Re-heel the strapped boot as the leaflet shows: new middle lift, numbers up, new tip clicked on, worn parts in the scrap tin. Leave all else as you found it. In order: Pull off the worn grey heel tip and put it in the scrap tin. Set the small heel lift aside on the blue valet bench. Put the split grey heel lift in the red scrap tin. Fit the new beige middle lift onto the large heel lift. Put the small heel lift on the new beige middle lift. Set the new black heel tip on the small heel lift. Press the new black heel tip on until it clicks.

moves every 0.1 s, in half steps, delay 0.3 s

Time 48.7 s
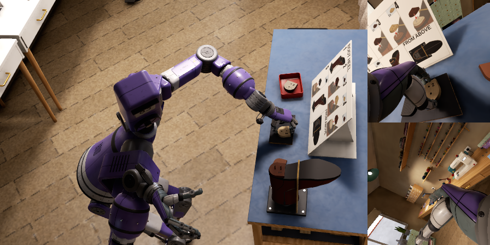C550 R451790407599493487487511401096t515488623i521606624m504606625r487607622e379846398 L529922569500600498400500499049t515485624i524422625m506421625r490460559e455856624

L495460496501500474500t503473494i499514498m500513497r500499498
L494464495500500472500
L493470489498500475500
L494476485500500479500
L496482483500500484500e501498498
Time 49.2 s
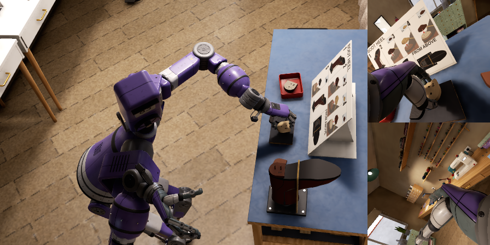C550 R451790407599493487488511401096t515488623i521606624m504606625r487607622e379846398 L529912568515599499401515499049t515485624i524422625m506421625r490458556e452854627

L494488482499500489500
L497494487
L498500496500500497500
hold
hold
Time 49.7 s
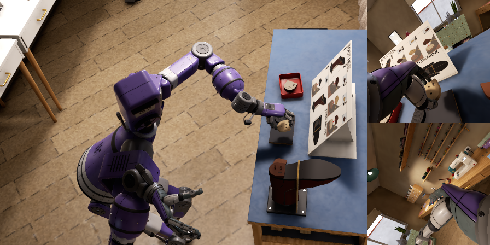C550 R451790407599493487487511401096t515488623i521606624m504606625r487607622e379846398 L528907564530595498405530499049t515485624i524422625m506421625r490458556e451855629

L498484496499500494500
L496466492500502487500
L494452485500502479500
L494444476496502473500
L493432465495504478500e507488495
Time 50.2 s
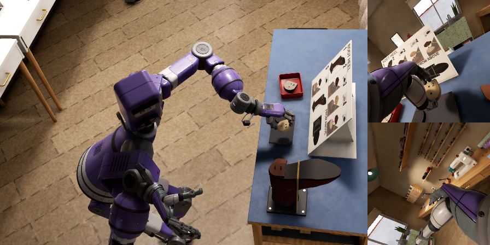C550 R451790407599493487487511401096t515488623i521606624m504606625r487607622e379846398 L528903563536593498407536499049t515485624i524422625m506421625r490458556e450855629

L492420454496508486500e515476489
L491414443495508493500e523472482
L490418437496508499500e531472469
L490422431497510500500e534468466
L489428429496510502500e536464457
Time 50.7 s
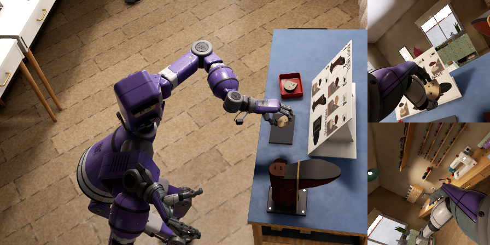C550 R451790407599493487487511401096t515488623i521606624m504606625r487607622e379846398 L526883552550586492414551502049t515485624i524422625m506421625r490458556e453851627

L488432424496510502500
L488434417496510505500
L490446419500508516500
Re498500499 L491450417505508525500e537450424
L493460424508508530500e531448419
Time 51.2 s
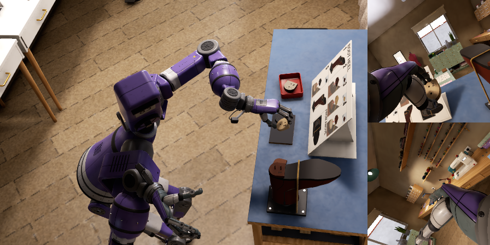C550 R451790407599493487487511401096t515488623i521606624m504606625r487607622e379846398 L523866534549586486414550508049t515485624i524422625m506421625r490458556e461844618

L493466427510506532500e525450417
L495474428511506533500
L493476424514506533500
L491482430514504527500t501473494r500499500
L493486434512504523500
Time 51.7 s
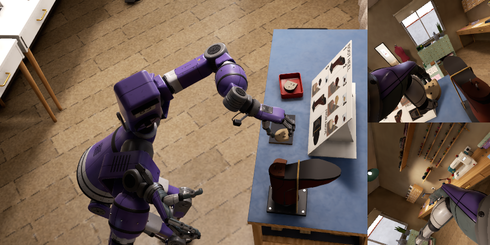C550 R451790408599493487487511401096t515488623i521606624m504606625r487607622e379846398 L520854511520597490404522517049t515485624i524422625m506421625r490458556e472829592

L495492446509502518500
L496494458505502509500
L496498476
L498500493500500500500
hold
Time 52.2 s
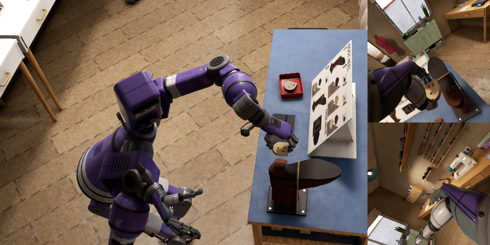C550 R451790407599493487487511401096t515488623i521606624m504606625r487607622e379846398 L518851496501600499402501521049t515485624i524422625m506421625r490457556e473824573

hold
L495504488
L486510476500498500500
L483526473e501504480
L485540474500498500500e502508486
L490540484499498502500
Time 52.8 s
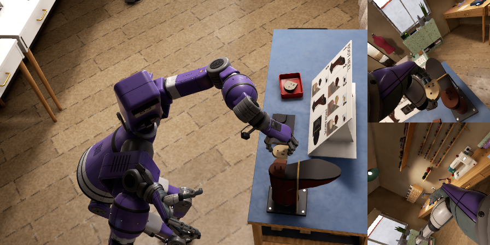C550 R451790408599493487487511401096t515488623i521606624m504606625r487607622e379846398 L517851493500600500402500521049t515485624i524422625m506421625r490457556e473824568

L497534495
L500522500
L500516500
L500510500
L500508500
